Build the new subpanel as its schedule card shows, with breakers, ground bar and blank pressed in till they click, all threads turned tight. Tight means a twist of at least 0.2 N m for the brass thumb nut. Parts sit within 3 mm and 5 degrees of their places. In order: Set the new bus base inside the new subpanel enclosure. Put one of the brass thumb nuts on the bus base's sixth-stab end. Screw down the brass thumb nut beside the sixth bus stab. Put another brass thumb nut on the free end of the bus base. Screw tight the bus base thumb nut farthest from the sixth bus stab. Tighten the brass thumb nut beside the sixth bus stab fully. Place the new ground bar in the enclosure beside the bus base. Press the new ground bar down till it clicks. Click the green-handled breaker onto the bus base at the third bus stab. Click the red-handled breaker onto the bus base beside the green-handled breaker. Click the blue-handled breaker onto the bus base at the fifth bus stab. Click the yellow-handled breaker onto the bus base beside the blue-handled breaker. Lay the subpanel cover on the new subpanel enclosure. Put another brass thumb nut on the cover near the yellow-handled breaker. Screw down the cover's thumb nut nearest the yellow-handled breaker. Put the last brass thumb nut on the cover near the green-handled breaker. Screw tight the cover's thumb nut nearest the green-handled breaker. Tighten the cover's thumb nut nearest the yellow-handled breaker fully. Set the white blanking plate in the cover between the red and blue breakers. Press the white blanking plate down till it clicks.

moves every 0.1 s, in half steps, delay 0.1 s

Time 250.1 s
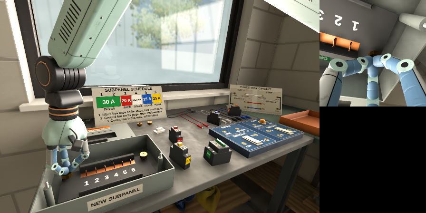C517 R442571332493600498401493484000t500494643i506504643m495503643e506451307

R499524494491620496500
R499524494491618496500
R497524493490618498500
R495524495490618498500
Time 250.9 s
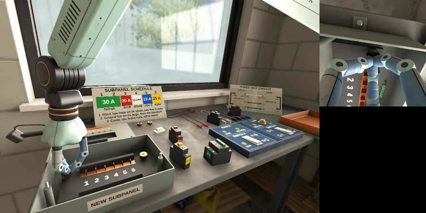C517 R442571332493600497502503600000t500494643i506503643m495503643e506451307

R494524499493620496500
R496524499493620496500m515491490
R496524499491618496500i485492490
R498524500491618496500
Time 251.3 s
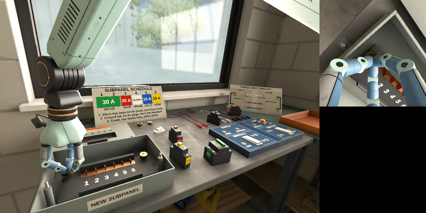C517 R442571332492600498579507561000t500494643i506503643m495503643e506451307

R498524498491612496500i486492491
R498524498495570497500t500510495m514491491
hold
R498524498498506500500
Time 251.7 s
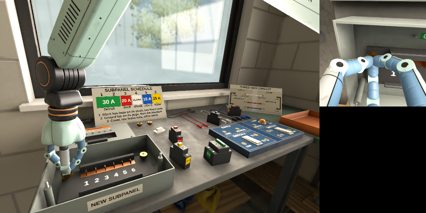C517 R442571332492600498600507494000t500494643i506504643m495504643e505451307

Rm514491491
hold
R498520498i487492491m513492491
R498508498t500506497i491494495m509494495
R498494498498494498500t500499501i499499500m500499500
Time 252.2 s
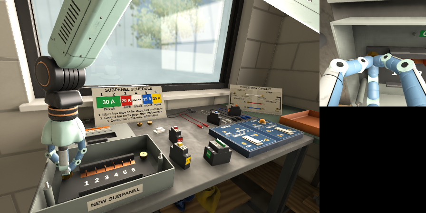C517 R442571332492600497599508492000t500494643i506504643m495504643e506451307

R500490498502456500500t500494503i504502503m494502503
R500492500505416503500t500494502i505503502m495503502
R500496500507398504500i504502502
R500500500507392504500
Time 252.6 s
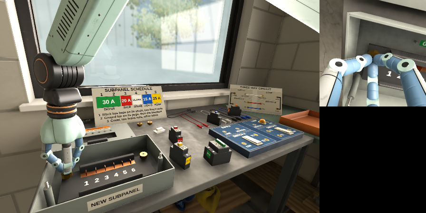C517 R442570332493600497597507524005t500489646i509505645m491505646e506450306

R500500500507392504500
R500500500507392504500i499500500
R500500500507392504500t500505498i494497497m506496497
R500502500507392504500t500501500i499500500m500499500
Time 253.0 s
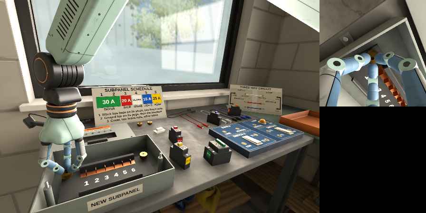C517 R442570332493600497549506587010t500487646i511506647m489507646e506450306

R500502500507392504500t500506497i493496496m507496496
R500500500507390504500t500498501i502501501m498501501
R500500500507390504500t500504498i494496497m506497497
R500500500507392504500t500509495i487493492m513493492
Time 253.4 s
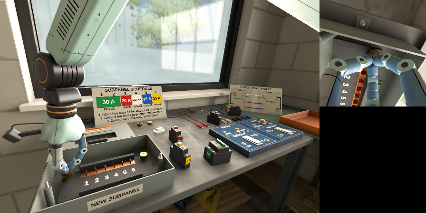C517 R442570332493600497470501595001t500491645i507504645m493504644e506450306

R500500500507392504500t500514492i482490487m518490488
R500502500507392504500t500496502i504502502m496503502
R500506500507392504500t500498501i501500501m499501501
R500510500507400504500
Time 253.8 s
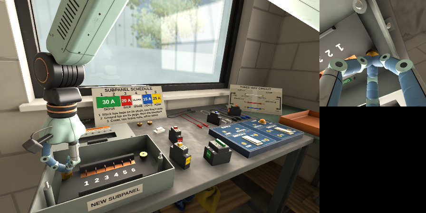C517 R442570332493600497410495543000t500492644i506503644m494503644e506450306

R500518500504436501500t500502499i496498498m503498498
R500526500500486500500t500507497i489495494m510495494
R498526500496542499500t500510495i485492490m514492491
R498526500493590496500t500511494i483491488m516491489
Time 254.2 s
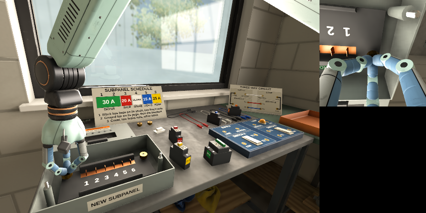C517 R442571332493600497400493498000t500492644i507503645m494504644e506451307

R498524498491612494500t500511494i482491488
R498524498491614496500m515490489
R498524498491616496500
R497524497491616496500
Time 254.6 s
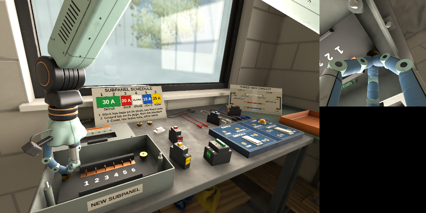C517 R442571332493600497425496565000t500493643i506502644m495504643e506451307

R497524497491616496500
R496522499493608496500
R496522499495568497500
R496522499498526500500
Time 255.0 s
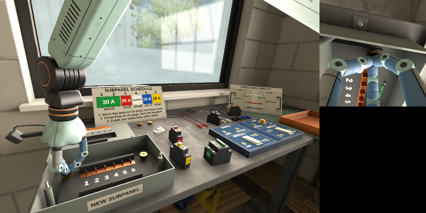C517 R442571332493600497497503600000t500493643i506502643m495503643e506451307

hold
hold
R498500500498502498500i484492490m515491490
R498482500t500505498i490495494m509495494
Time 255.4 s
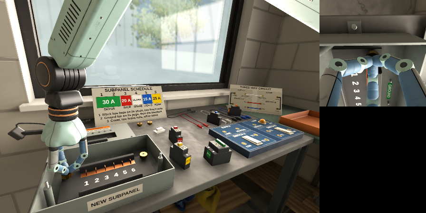C517 R442571332492600497508503600000t500493643i506502643m495503643e506451307

R498480502494504499500t500492501i504503500m495503500
R500490500490506500500t500484503i513509502m486508503
R500498502488506497500t500485503i514509503m485509503
R500500502488506497500
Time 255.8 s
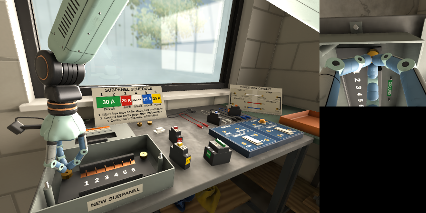C517 R442569332493600493511507599008t500485645i510505644m490505644e506450307

R498502502488506497500m495503501
R498500500488504497500
R500500502486504497500i501501500
R500500502488504497500
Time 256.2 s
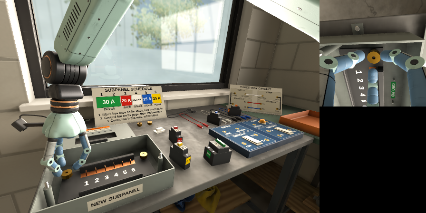C517 R441569332495599485515516598031t500476647i520512647m480512646e506453309

R500502500492504498500
hold
hold
hold
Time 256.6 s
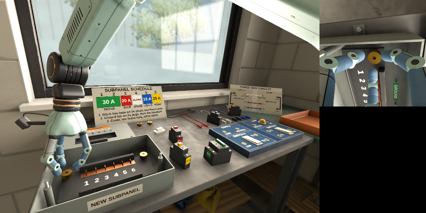C517 R441569332496598479518521596032t500476647i521512647m479512646e505455311

R502516500
R502530500
R500522500
hold
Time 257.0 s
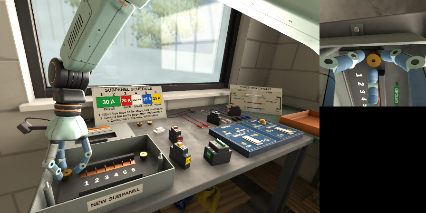C517 R442572332496598479517521596032t500476647i521512647m479512646e505457312

hold
R500506500
R500512500500498500500
R500510500500490500500
R500504502500484500500
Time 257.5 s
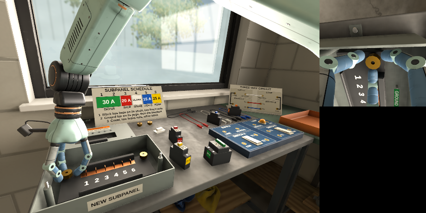C517 R442574332496598479517521596032t500476647i521512647m479512646e504458312

R500502500500488500500
R498502500
R498502500500498500500
R500502500t500505500i495497500m505498500
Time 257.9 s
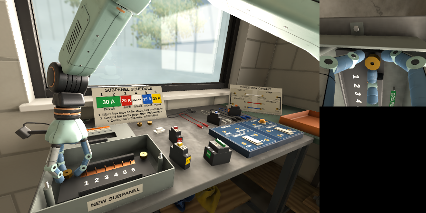C517 R442574332498598479509521597032t500476647i521512647m479511646e503459312

Rm509496500
Rt500505500m505499500
Rt500501500i494497500m506498500
Ri494497499m502501499
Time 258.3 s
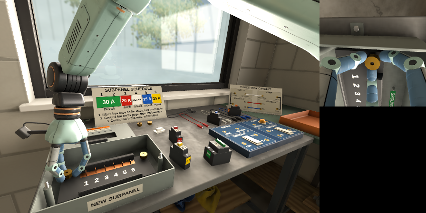C517 R442574332498598479509521597024t500480647i518511647m482508647e503459312

Rt500503499i498499499m504500499
Rt500511495i490494494m513494493
Rt500519491i481489488m523488487
Rt500523488i474485482m528485481
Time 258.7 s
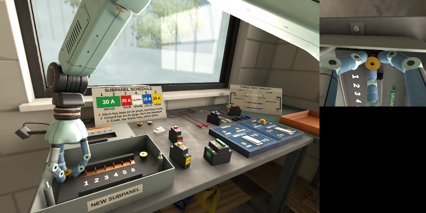C517 R442574332498598479509521597020t500482646i516509646m484507646e503459312

R500504500500506500500m527486482
R500506500500512500500t500521489
R500504502500514500500m526487483
R500504500500516500500i475486484
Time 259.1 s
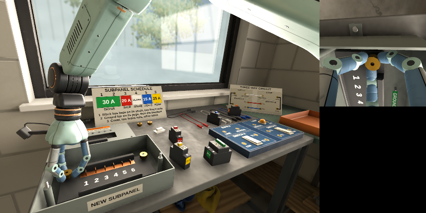C517 R442575332497598479514521597018t500483646i515508646m485506646e503459312

R500504500500516500500
R500504500500514500500
R500504502500514500500
R500504502498516500500
